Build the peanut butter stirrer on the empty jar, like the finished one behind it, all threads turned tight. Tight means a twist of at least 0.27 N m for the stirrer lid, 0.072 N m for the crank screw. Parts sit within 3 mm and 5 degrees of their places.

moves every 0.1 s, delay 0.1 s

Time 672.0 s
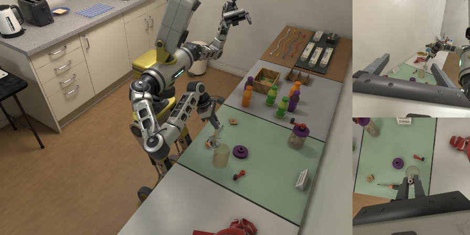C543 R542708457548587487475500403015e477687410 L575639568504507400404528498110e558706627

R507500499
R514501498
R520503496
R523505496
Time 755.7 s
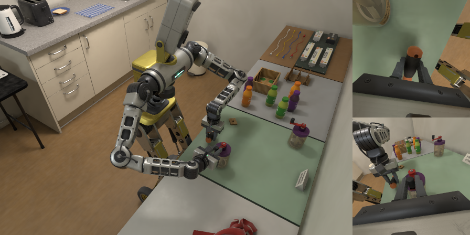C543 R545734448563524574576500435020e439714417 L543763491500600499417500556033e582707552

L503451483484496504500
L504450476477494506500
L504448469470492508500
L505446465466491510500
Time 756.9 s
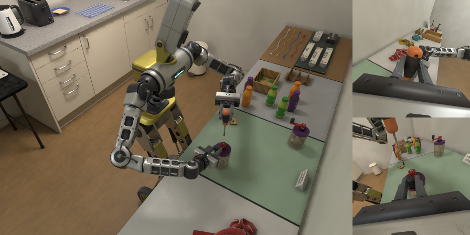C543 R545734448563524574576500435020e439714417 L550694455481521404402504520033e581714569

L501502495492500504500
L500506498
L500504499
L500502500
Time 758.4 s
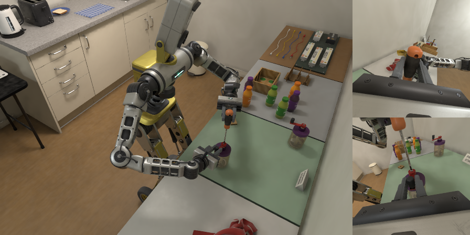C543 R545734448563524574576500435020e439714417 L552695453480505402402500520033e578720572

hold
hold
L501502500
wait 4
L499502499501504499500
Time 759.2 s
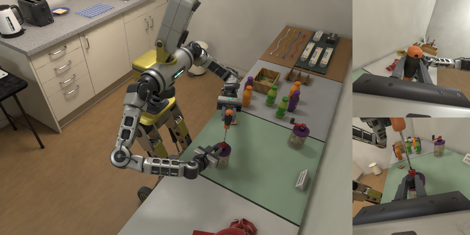C543 R545734448563524574576500435020e439714417 L552695453480505402402500520033e577720572

L498502499501509499500
L498502499502510500500e523460505
L500502500502509500500
L501502501501508500500e512473502
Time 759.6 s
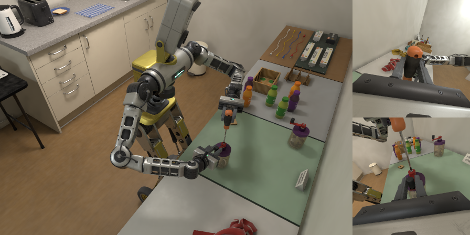C543 R545734448563524574576500435020e439714417 L551695453469506405405501531033e584710573

L502502500501508500500
L501503500501509500500
L499503500501514499500
L499503501501519499500
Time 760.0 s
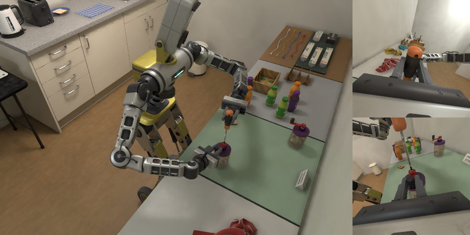C543 R545734448563524574576500435020e439714417 L551695453456505410410500544033e585707572

L499503501500521499500
L498502501500521499500
L498501501500521499500
L499501501500521499500
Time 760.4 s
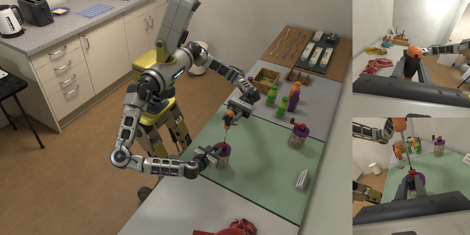C543 R545734448563525574576500435020e439714417 L550695453428506431431500573033e581713560

L499501501500521499500
L499501502499521499500
L499501502499521500500
L499501501500520500500
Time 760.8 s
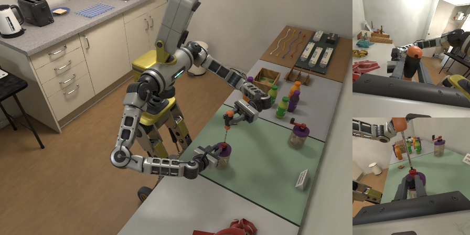C543 R545734448563525574576500435020e439714417 L550695454411506454454500589033e580709549

L498501501500516500500
L498501501500511500500
L499501500500506500500
hold
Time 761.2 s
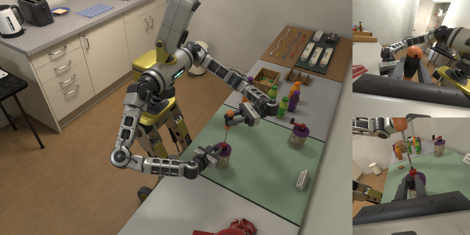C543 R545734448563525574576500435020e439714417 L550695454404506474473500596033e577703536

L499501500
hold
hold
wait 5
L499501500500505500500
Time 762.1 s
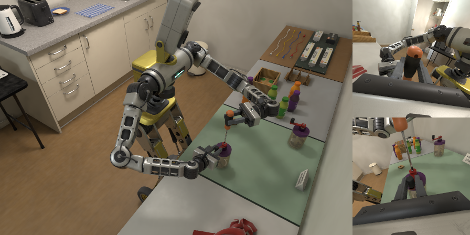C543 R545734448563525574576500435020e439714417 L550695455404506474474500597033e577702535

L499501500500510500500
L499501500500512500500
L499501500500511501500
L499501500
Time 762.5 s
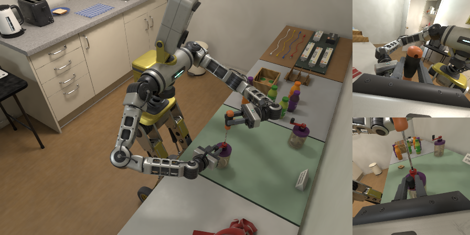C543 R545734448563525574576500435020e439714417 L550695455401506488488501599033e572695525

L499501500500502500500
hold
hold
hold
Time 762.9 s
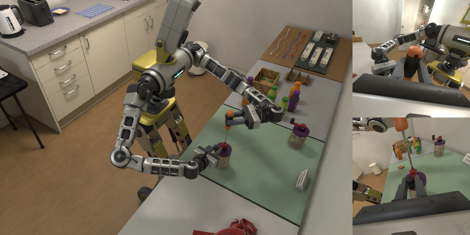C543 R545734448563525574576500435020e439714417 L550695455401506491491501600033e571694524

hold
hold
R500500500500500500525
hold
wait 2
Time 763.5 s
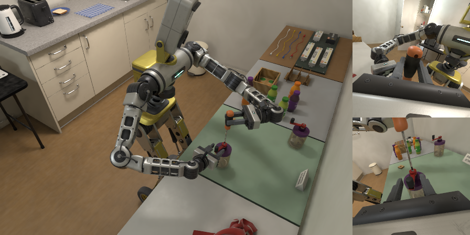C543 R545734448563524574576500435045e439714417 L550695455401506492492500600033e571694523

R499499498 L500501499500498500500
R496497495 L500500498500494500500
R491492490 L500498499499493500500
R486487484 L500495500
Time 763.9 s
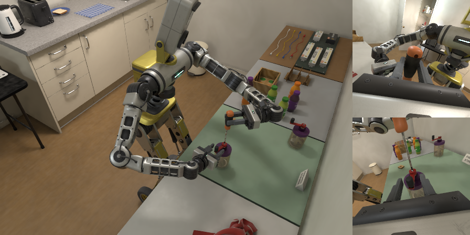C543 R544734447563525574576500435045e438713417 L549695455401506488488500599033e572696526

R483482481500500500540 L499491501501499499500
R483479481501500500540 L498488503503500496500
R486479484500500500540 L497496509507499490500
R490483489500500500535 L495515516514498482500
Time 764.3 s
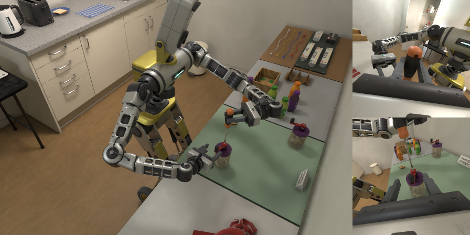C543 R536725438563524574576500435085e431705415 L549692456402511485485498599033e576696531

R495489495 L493535522519496476500
R498496498 L493550526520493472500
L494558528521491470500
L494559528521490469500e513491528
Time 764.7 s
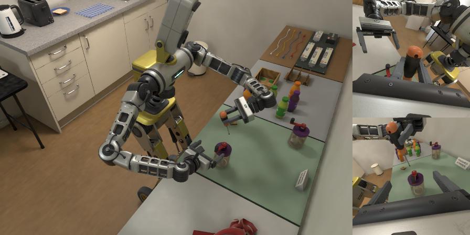C543 R534721436563524574576500435110e430703415 L546709466415551486471478593033e584695545

L495558528519488468500e511486522
L496557528517486468500
L496555528515485468500
L497554528513484469500
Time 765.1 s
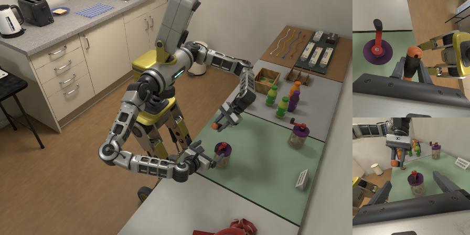C543 R534721436563524574576500435110e430703415 L544732477447584492445474580033e587691552

L497552525510484471500
L498548521507486475500
L499543515504490482500
L500539509502494489500
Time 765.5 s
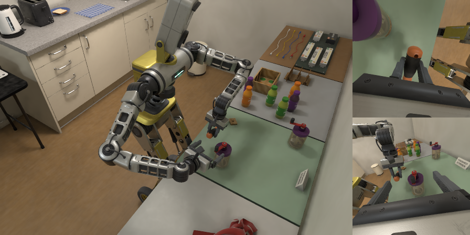C543 R534721436563524574576500435110e430703415 L543758489493600499420495560033e586692548

L500533504501497494500
L500526502
L500517500
L500509500
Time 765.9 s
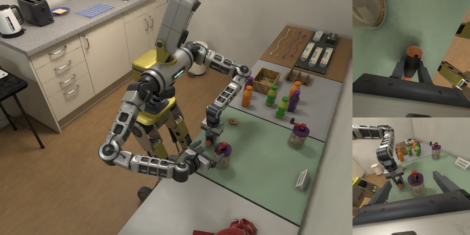C543 R534721436563524574576500435110e430703415 L543770491500600500417500556033e584697547

L500504500
L500501500
L500500500500500500527
hold
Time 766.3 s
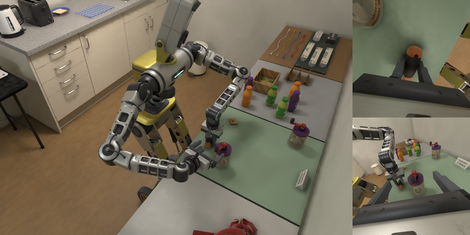C543 R534721436563524574576500435110e430703415 L543773490500600500417500556035e584699546

hold
hold
hold
hold
L500493500
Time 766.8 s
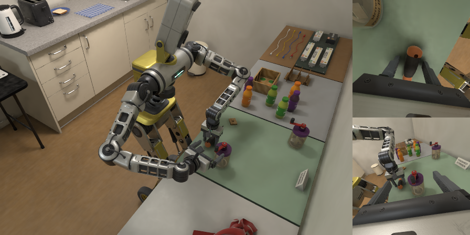C543 R534721436563524574576500435110e430703415 L543773490500600500417500556060e584699546

L500485500
L500473500498499499500
L500462500494499498500
L500454501488498496500
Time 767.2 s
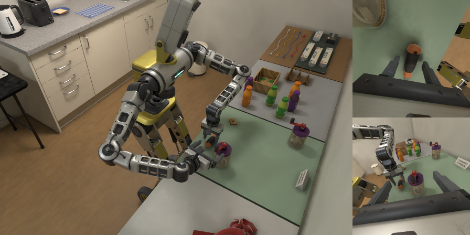C543 R534721436563524574576500435110e430703415 L543766490501600499417501556060e585695547

L500450502482498493540
L500449502477498492540
L500452502476497492539
L500464502480497494500
